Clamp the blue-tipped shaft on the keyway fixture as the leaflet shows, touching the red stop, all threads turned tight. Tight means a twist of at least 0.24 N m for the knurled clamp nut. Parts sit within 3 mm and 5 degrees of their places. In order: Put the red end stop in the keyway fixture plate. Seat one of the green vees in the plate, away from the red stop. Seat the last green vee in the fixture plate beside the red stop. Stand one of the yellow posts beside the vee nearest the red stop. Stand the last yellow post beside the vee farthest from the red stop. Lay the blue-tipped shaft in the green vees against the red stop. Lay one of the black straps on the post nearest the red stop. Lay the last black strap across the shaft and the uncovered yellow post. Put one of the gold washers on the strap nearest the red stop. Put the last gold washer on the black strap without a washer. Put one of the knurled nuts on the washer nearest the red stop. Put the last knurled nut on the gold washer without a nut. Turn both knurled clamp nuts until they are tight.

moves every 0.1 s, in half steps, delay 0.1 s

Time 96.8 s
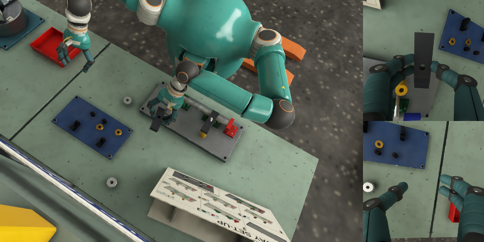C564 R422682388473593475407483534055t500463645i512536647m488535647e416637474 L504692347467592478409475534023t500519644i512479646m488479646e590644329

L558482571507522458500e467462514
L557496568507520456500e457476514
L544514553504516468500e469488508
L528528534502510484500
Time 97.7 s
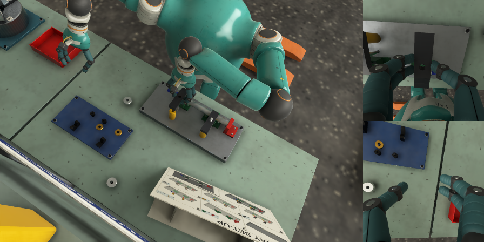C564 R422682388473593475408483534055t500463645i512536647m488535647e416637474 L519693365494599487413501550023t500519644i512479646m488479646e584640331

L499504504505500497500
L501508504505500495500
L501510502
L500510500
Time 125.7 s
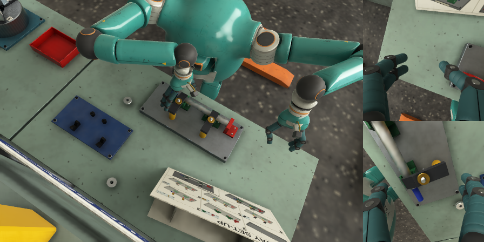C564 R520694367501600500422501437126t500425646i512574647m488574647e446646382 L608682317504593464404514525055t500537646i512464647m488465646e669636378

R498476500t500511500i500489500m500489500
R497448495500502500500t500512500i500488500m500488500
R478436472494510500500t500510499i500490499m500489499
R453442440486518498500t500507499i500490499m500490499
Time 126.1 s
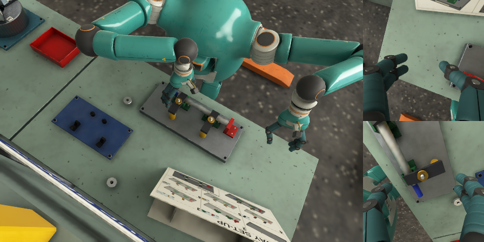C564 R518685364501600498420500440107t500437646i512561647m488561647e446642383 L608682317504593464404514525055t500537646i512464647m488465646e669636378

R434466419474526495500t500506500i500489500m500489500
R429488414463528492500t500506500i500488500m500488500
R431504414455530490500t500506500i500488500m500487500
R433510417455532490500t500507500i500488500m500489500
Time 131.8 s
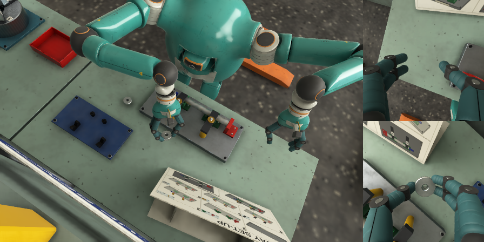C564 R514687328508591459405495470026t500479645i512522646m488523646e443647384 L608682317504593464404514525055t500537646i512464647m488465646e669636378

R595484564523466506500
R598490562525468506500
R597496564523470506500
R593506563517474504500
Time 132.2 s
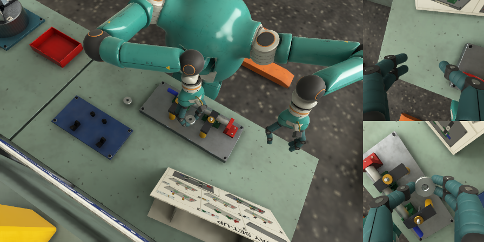C564 R535685342511597477415498448026t500479645i512522646m488523646e457644377 L608682317504593464404514525055t500537646i512464647m488465646e669636378

R584518557510478501500
R559532542506484500500
R533536525502490500500
R512524509
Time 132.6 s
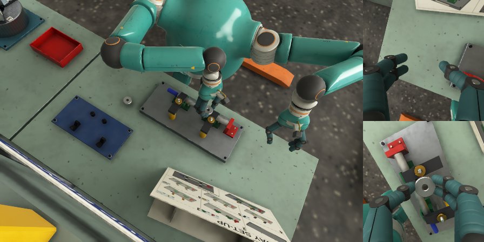C564 R548691352513598483422499437026t500479645i512522646m488523646e467646373 L608682317504593464404514525055t500537646i512464647m488465646e669636378

hold
R500500500500500498500
hold
hold
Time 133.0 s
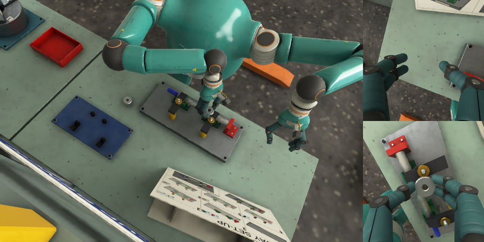C564 R548692352513598483422500437026t500479645i512522646m488523646e467647372 L608682317504593464404514525055t500537646i512464647m488465646e669636378

R503500497
R506500493
R508502492
R506502491
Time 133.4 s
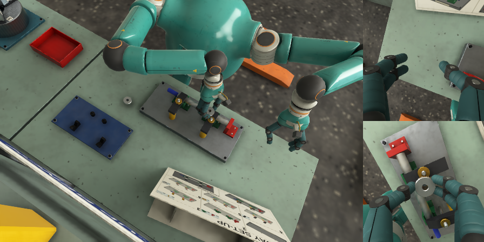C564 R549692351513598484422500437026t500479645i512522646m488523646e468647372 L608682317504593464404514525055t500537646i512464647m488465646e669636378

R506502491
R508502492
R508502492
R508502492500500502500
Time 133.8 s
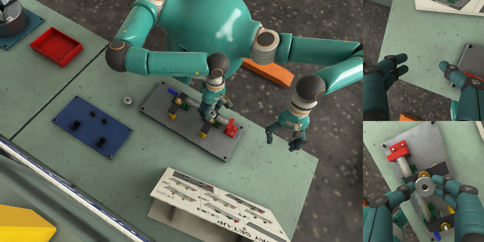C564 R551693349513598484422500437026t500479645i512522646m488523646e470647371 L608682317504593464404514525055t500537646i512464647m488465646e669636378

R506502491
R506504493
R505506495
R502508499
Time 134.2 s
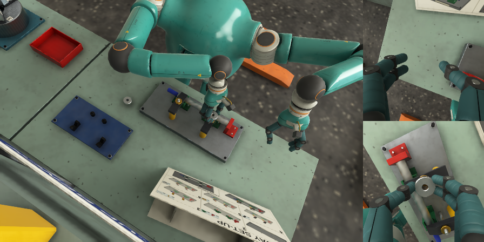C564 R552694348512598483422499437026t500479645i512522646m488523646e472648371 L608682317504593464404514525055t500537646i512464647m488465646e669636378

R500510500t500531485i500473488m500471487
R500512500e500500500
R500512500
R500510500
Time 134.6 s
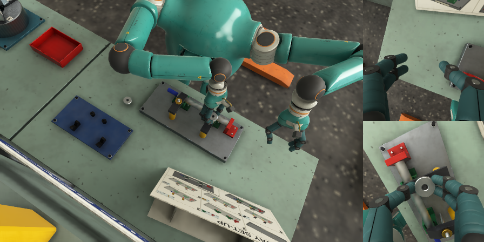C564 R552696348512598483422499437026t500479645i512521646m488523646e472648371 L608682317504593464404514525055t500537646i512464647m488465646e669636378

R502510500
R500500500i500475489m500472488
hold
R502500499
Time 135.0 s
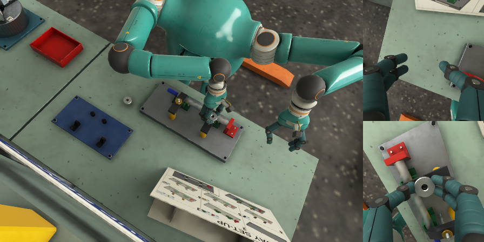C564 R552696348512598483422499437026t500479645i512521646m488523646e472648371 L608682317504593464404514525055t500537646i512464647m488465646e669636378

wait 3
Rt500520492i500484495m500482494
Rt500504499i500497499m500497499
Rt500499500i500501500m500501500
Rt500498500i500502500m500502500
Rt500497500i500503500m500503500
Rt500493500i500506500m500505500
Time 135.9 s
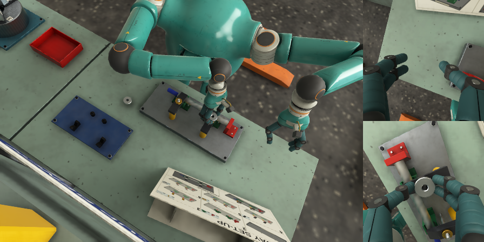C564 R552696348512598483422499437032t500476645i512524646m488526646e472648371 L608682317504593464404514525055t500537646i512464647m488465646e669636378

Rt500485500i500515500m500515500
Rt500485500i500515500m500515500
Ri500511500m500510500
Rm500503500
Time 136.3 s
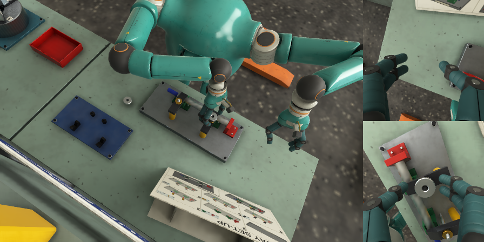C564 R553696348513598483422499437061t500461645i512538646m488540646e472648371 L608682317504593464404514525055t500537646i512464647m488465646e669636378

hold
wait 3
R500490500
R500462500
R493438502500492502500
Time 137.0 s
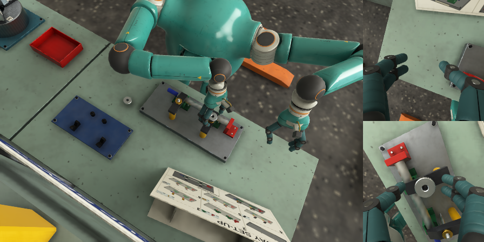C564 R553695348512598483422499437064t500459645i512540646m488540646e472646371 L608682317504593464404514525055t500537646i512464647m488465646e669636378

R475432508497470505500
R458444512494452509500
R446466517491444510500
R444484518487444509500
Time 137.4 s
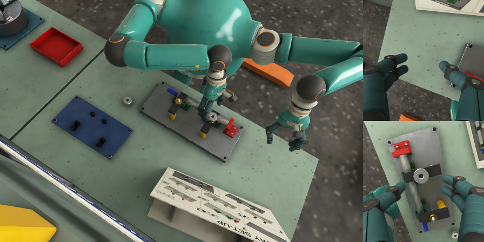C564 R546682349512598483440494420064t500459645i512540646m488540646e466642374 L608682317504593464404514525055t500537646i512464647m488465646e669636378

R444494518485444511500
R448500518484444512500
R452502517482444512500
R455504515480444513500
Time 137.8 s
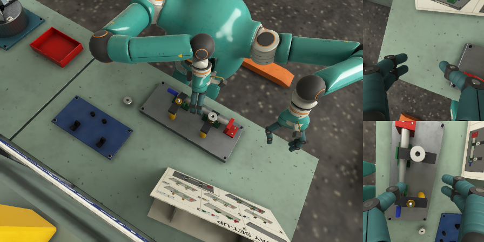C564 R535680353513597477479480404064t500459645i512540646m488540646e454644378 L608682317504593464404514525055t500537646i512464647m488465646e669636378

R455504515478446515500e450506526
R457506516479448517500e454502527
R459506516480448520500e458504526
R461508515484446521500e462506525
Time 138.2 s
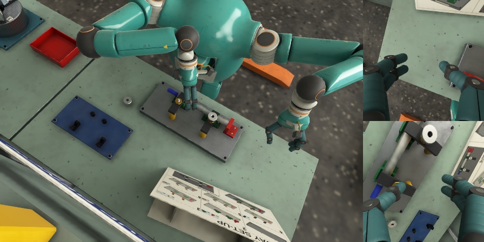C564 R525681356514594467520465408064t500459645i512540646m488540646e444645384 L608682317504593464404514525055t500537646i512464647m488465646e669636378

R462508513488446524500
R462510513492446525500
R462508513494446525500
R462508513495446526500
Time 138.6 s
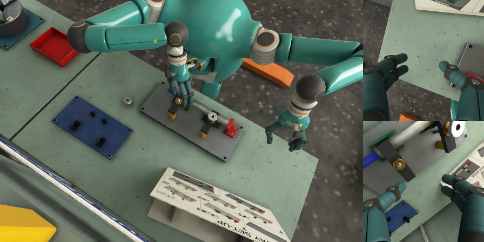C564 R517683359512593464560464428064t500459645i512540646m488540646e437647389 L608682317504593464404514525055t500537646i512464647m488465646e669636378

R462510513495446526500
R462510511495446526500
R462512511495446526500
R464512511495446526500
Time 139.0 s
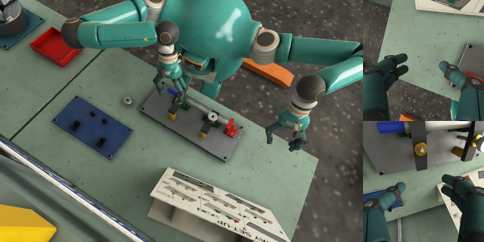C564 R509685362509593465588476459064t500459645i512540646m488540646e430648394 L608682317504593464404514525055t500537646i512464647m488465646e669636378

R464512511495446526500
R464512511497446526500
R464512513497446526500
R464512513497446526500
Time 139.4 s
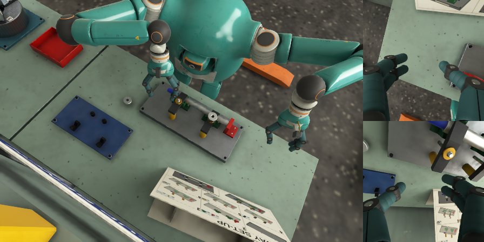C564 R501688364506593465600493498064t500459645i512540646m488540646e425650400 L608682317504593464404514525055t500537646i512464647m488465646e669636378

R464514511497446526500
R464514511500446525500
R462516511504444524500e478500538
R462516511510446523500e477504533
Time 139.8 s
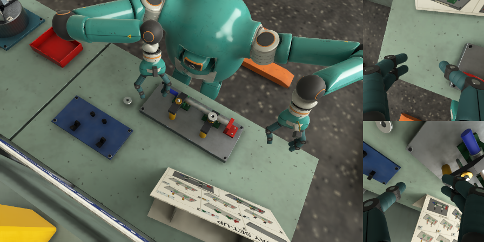C564 R493691367503594465592511538064t500459645i512540646m488540646e420652408 L608682317504593464404514525055t500537646i512464647m488465646e669636378

R462516511515446520500e485506527
R464518511518446517500
R462518511521446516500
R460520510521444514500
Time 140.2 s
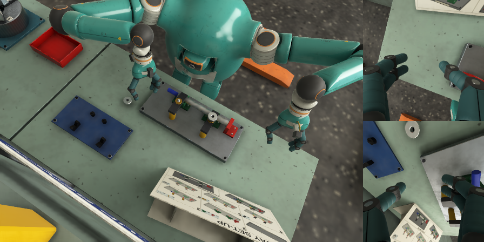C564 R485694369501597477568516572064t500459645i512540646m488540646e417653413 L608682317504593464404514525055t500537646i512464647m488465646e669636378

R460522510520444509500
R460526512519444507500
R458530512517442506500
R458534512515440506500
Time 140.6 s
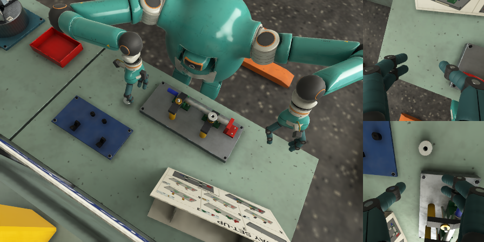C564 R476700372501600491532508594064t500459645i512540646m488540646e414657418 L608682317504593464404514525055t500537646i512464647m488465646e669636378

R457542514512442503500
R462546513508448502500
R475544508504460501500
R487534503502472500500
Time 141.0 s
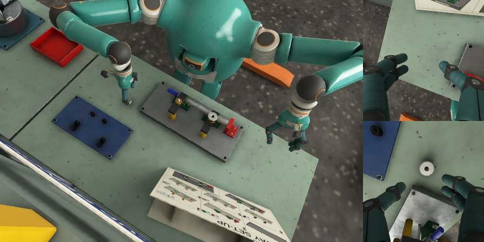C564 R467709375501600499492501600064t500459645i512540646m488540646e411661425 L608682317504593464404514525055t500537646i512464647m488465646e669636378

R496518501
hold
hold
R499522504500500502500t500503500i500498500m500498500
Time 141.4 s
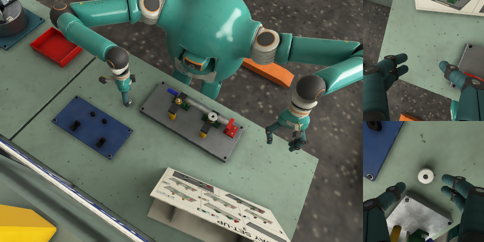C564 R466712375501600500484500599064t500459645i512540646m488540646e411662425 L608682317504593464404514525055t500537646i512464647m488465646e669636378

R496544507t500505500i500495500m500495500
R499552506t500505500e499516506
R500544502t500505500i500495500m500495500
R500524500t500505500i500495500m500495500
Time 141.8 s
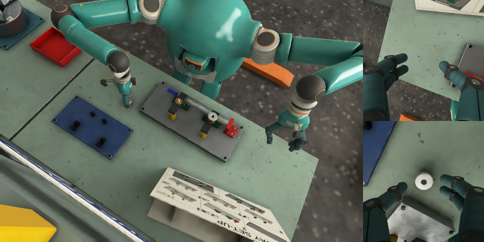C564 R466721376500600500484500599055t500464645i512536646m488536646e410666426 L608682317504593464404514525055t500537646i512464647m488465646e669636378

Rt500505500i500495500m500495500
Rt500505500i500495500m500495500
Rt500505500i500495500m500495500
Rt500505500i500495500m500495500
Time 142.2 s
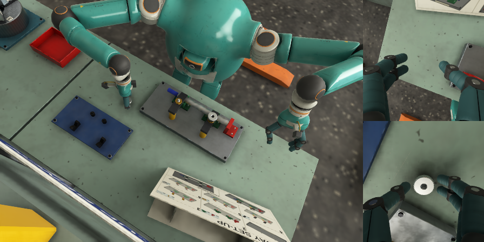C564 R466723376500600500484500599044t500469645i512530646m488531647e410666427 L608682317504593464404514525055t500537646i512464647m488465646e669636378

Rt500505500i500495500m500495500
Rt500505500i500496500m500495500
Rt500505500i500496500m500495500
Rt500500501i500496500m500495500
